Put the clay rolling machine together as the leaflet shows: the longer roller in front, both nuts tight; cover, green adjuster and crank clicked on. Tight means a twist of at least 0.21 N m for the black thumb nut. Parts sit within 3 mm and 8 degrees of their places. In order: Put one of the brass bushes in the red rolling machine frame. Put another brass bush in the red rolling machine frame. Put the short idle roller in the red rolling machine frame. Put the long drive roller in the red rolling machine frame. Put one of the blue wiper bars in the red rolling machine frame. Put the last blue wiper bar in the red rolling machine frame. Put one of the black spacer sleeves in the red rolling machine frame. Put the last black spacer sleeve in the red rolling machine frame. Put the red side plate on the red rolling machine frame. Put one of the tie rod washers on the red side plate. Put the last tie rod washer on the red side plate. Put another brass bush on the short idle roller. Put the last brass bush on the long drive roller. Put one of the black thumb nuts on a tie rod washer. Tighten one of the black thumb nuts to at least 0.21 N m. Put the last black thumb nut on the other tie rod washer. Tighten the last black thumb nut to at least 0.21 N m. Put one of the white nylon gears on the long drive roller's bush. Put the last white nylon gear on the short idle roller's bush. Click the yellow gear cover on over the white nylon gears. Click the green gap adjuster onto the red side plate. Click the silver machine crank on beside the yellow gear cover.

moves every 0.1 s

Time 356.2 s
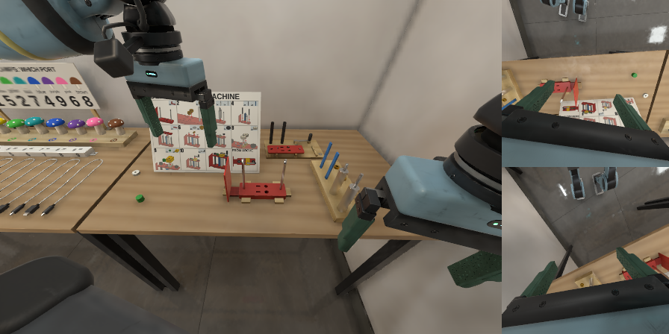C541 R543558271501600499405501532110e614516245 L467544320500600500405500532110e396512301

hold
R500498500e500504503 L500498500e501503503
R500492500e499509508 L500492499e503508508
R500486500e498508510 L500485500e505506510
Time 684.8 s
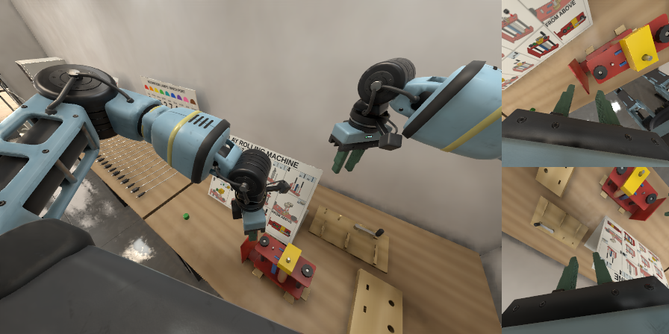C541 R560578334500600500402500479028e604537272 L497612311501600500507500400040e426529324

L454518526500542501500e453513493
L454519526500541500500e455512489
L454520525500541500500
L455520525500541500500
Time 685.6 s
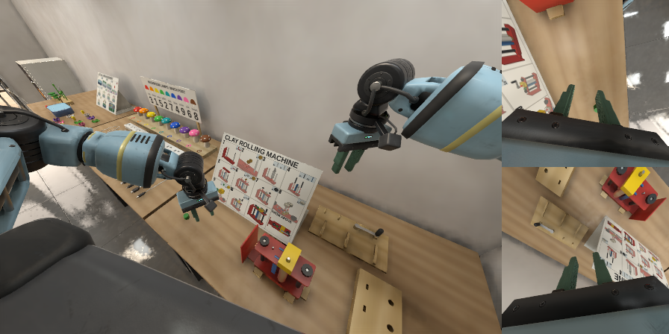C541 R561579334500600500402500479028e604537272 L457630334501600499408500461040e391541313

L459522523501538500500e478517486
L458523524501538500500e482516487
L460524522500536501500e487514490
L469520517500528501500e491515492
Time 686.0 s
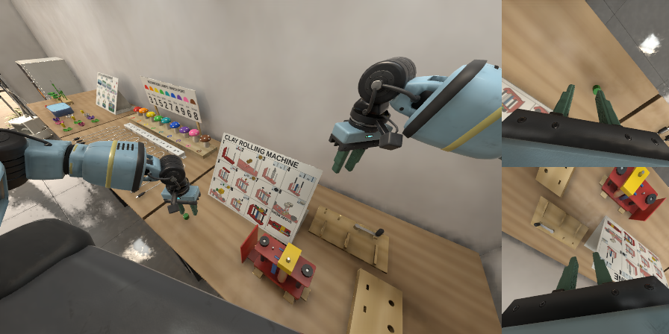C541 R560578334500600500402500479028e604537272 L439640345500600500401500516040e383547307

L479516511500519500500
L488510507501512500500
L494507503500506500500
L498503501500502500500
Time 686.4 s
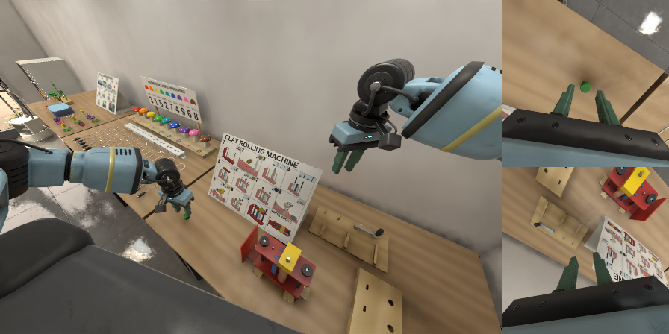C541 R561579334500600500402500479028e604537272 L433646348500600500407500536040e382551306

hold
hold
hold
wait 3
L501509502
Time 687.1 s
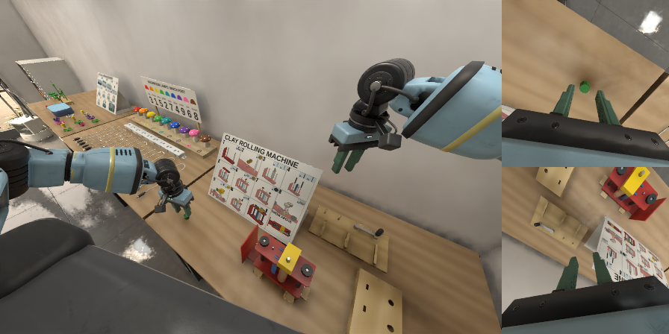C541 R561579334500600500402500479028e604537272 L433646348500600500407500536040e382551306

L502518503
L501520502
L500516501
L500510501
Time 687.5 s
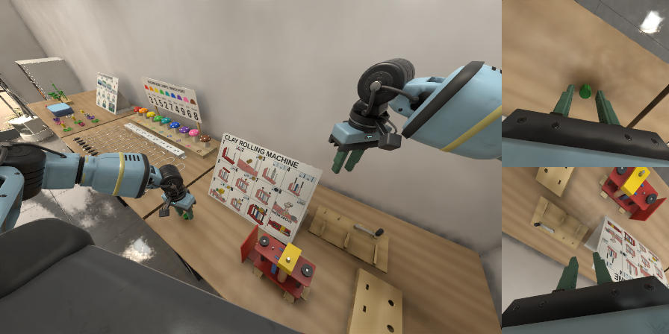C541 R561579334500600500402500479028e604537272 L433654349500600500407500536040e385555308

hold
hold
hold
L500500500500500500470
hold
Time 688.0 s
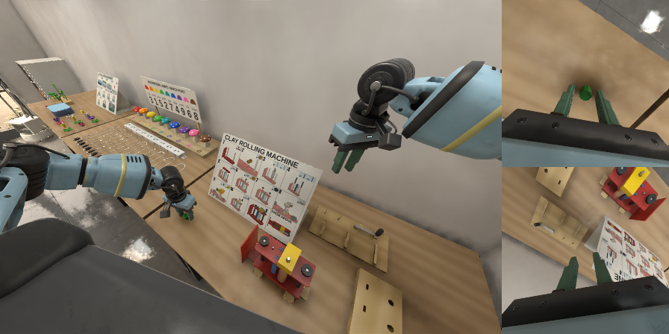C541 R561579334500600500402500479028e604537272 L433655349500600500407500536031e385555309

hold
hold
hold
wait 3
L501495499
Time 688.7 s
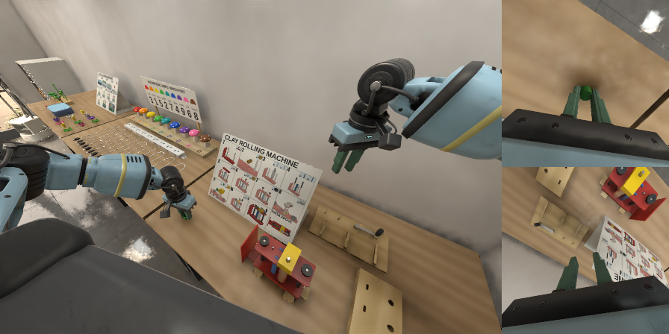C541 R561579334500600500402500479028e604537272 L433655349500600500407500536021e385555309

L501487499500499500500
L508479496500496500500
L519475490500491500500
L529472483500487500500
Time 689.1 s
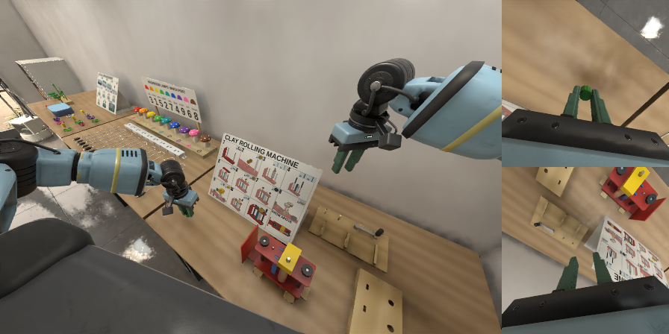C541 R561579334500600500402500479028e604537272 L439645346500600500404500527021e384552308

L538471478500483500500
L543471476500480500500
L545472475499479500500
L546474474499479500500
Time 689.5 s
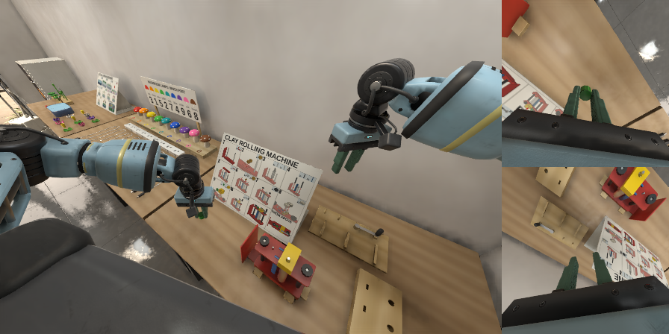C541 R561579334500600500402500479028e604537272 L458632335500600500400500497021e389548312

L545476474500479500500e528489518
L546476474500479500500
L546477473499479500500
L547477474500478499500
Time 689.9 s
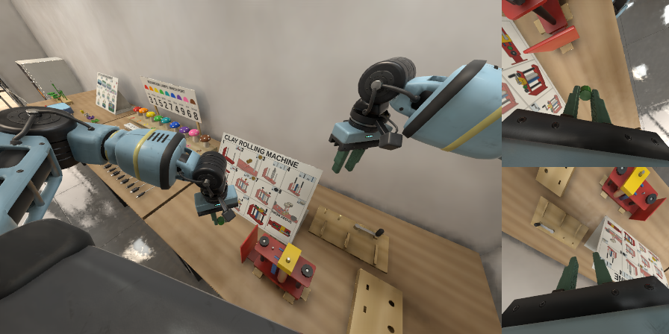C541 R560578334500600500402500479028e604537272 L478621323500600500406500465021e402544319

L548479473500477499500e544488515
L548481472500477500500
L549482472500478500500
L548485473499478499500
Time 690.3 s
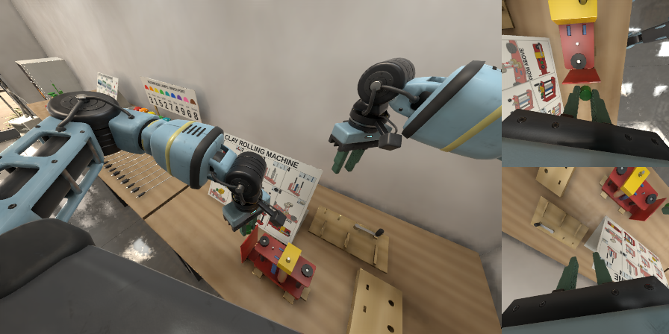C541 R560578334500600500402500479028e604537272 L500613310500600500423500436021e424539326

L545489475499479499500e549493503
L537497478500482500500
L526506485500488500500
L515511492500493499500
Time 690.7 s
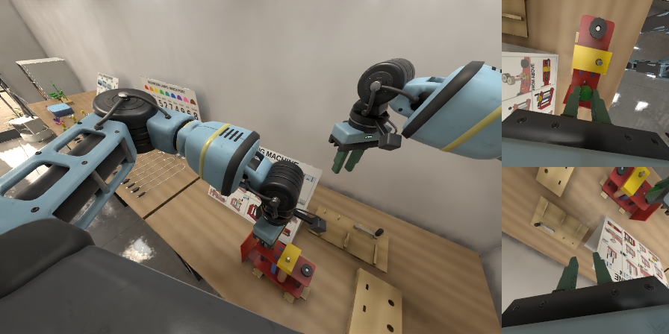C541 R560579334500600500402500479028e604537272 L514613302500600500440499420021e442538326

L505510497
L500507499
hold
hold
L500500501
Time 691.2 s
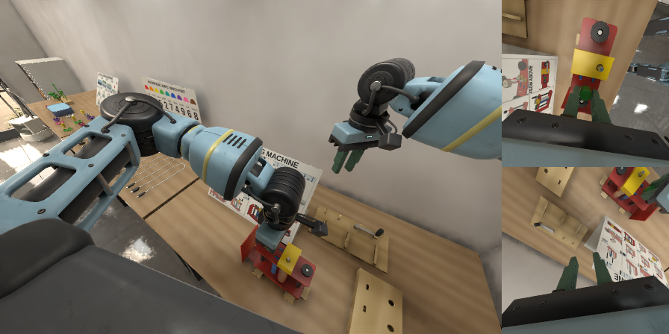C541 R560578334500600500402500479028e604537272 L514616302501600500441500419021e444540326

hold
hold
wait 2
L500501500
L500503500
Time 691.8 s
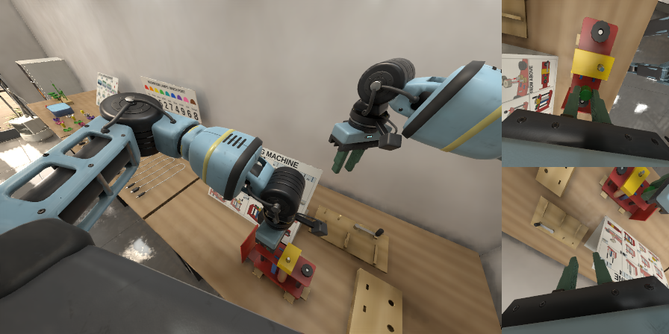C541 R561579334500600500402500479028e604537272 L514616302501600500441500419021e444540326

L500504500
L500504500
L500504500
L500505500
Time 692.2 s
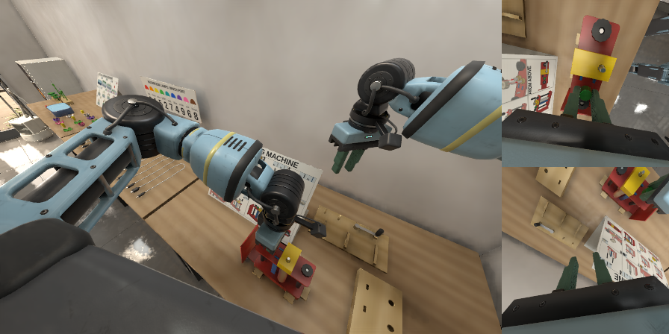C541 R561579334500600500402500479028e604537272 L514617302501600500441500419021e444541327

L500506500
L500506500
L500505500
L500505500
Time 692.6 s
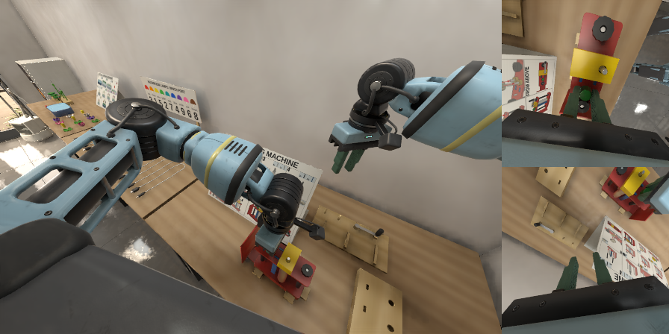C541 R561579334500600500402500479028e604537272 L514620302501600500441500419021e444543327

L500506500
L500506500
L500507500
hold
hold
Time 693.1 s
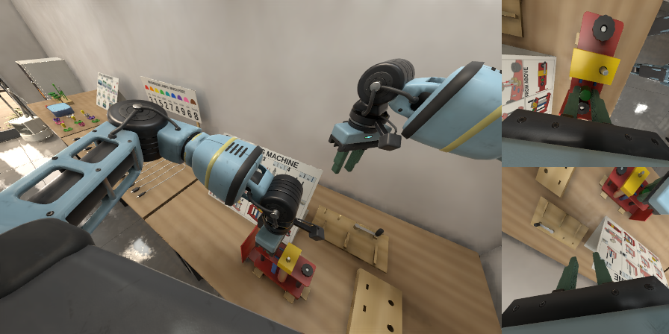C541 R561579334500600500402500479028e604537272 L515621302501600500441500419021e445544327

L500504500
L500502500
L500501500
L500500500
hold
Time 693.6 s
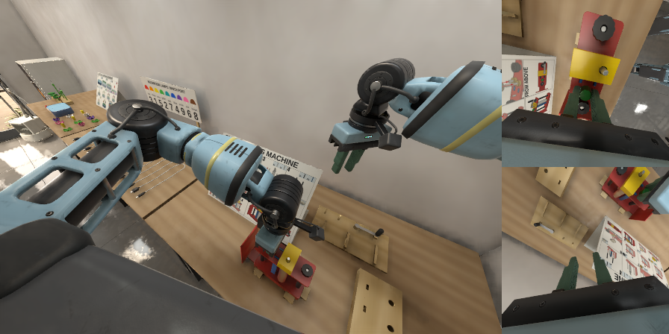C541 R560578334500600500402500479028e604537272 L514621302501600500441500419021e444543327

hold
hold
hold
hold
L500499500
hold
L500498500
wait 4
L500500500
L500501500501500500510
hold
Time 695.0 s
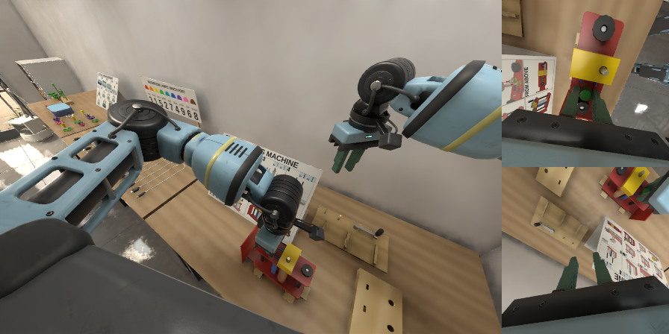C541 R561578334500600500402500479028e604537272 L515621302501600500441501419030e445543327

L500501500500500500500
L500501500
R500501500500501500508 L500499500
R504506500500507500500 L500492500
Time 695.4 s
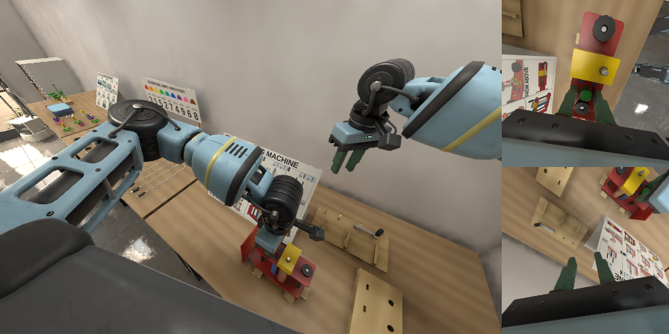C541 R561579334500600500402500481036e604537272 L514620302501600500441501419031e445543327

R509514500500515500500 L499484501
R515522500500524500500 L494480508
R520529500500531500500 L487480518
R523534501500537501500 L478485531e468489499
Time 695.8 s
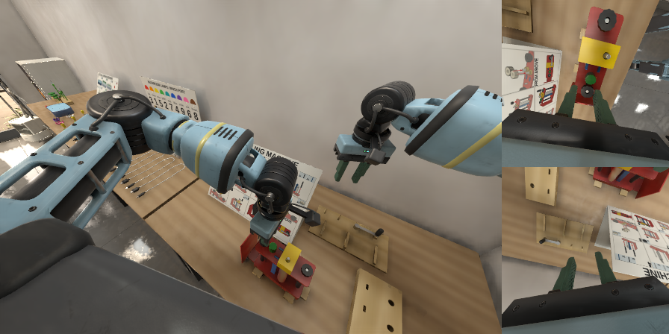C541 R568590334500600500402500521036e608542270 L510612308501600501441501419031e439539327

R523536501499539501500 L471492540e462493498
R524537501499540500500 L467497545
R524538501500540500500 L467501545
R524536501500540500500 L470504542
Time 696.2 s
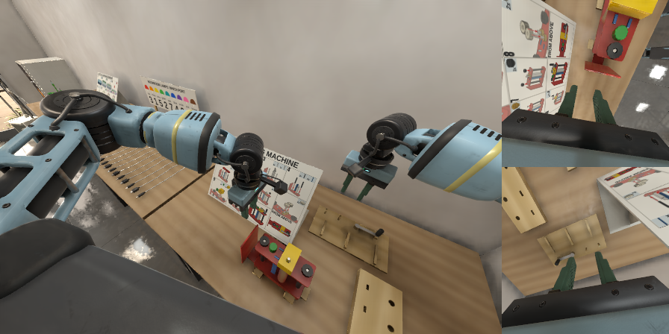C541 R579606334500600500432500574036e613550266 L497611327501600500441501419031e422538325

R524537500500540500500 L473507537500500501500
R525538500500541500500 L478508529
R525538500500541500500 L485507520
R524539500500540500500 L492507512
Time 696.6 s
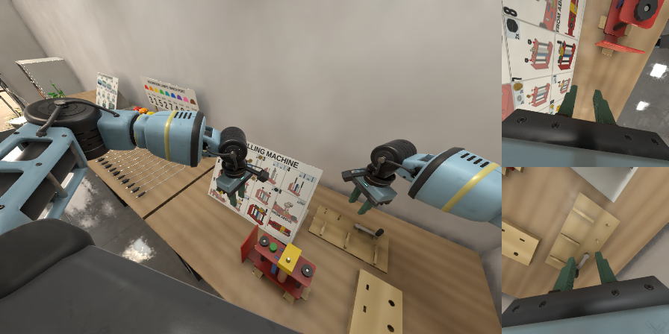C541 R589623334500600500489501599036e615558263 L488614339501600500441500419031e414541324

R524539501500539500500 L496506506
R523538501500537500500
R521535500501534500500
R516529500501527500500 L500500500
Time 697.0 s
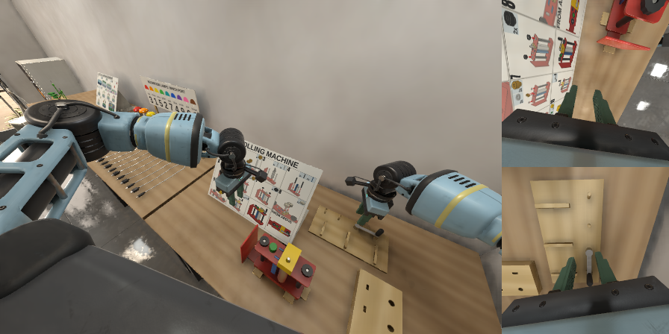C541 R599639334500600500542500591036e615566261 L487615339500600500441500419031e414542324

R511521500500519500500
R506514500500512500500
R503509500500506500500
R502505500
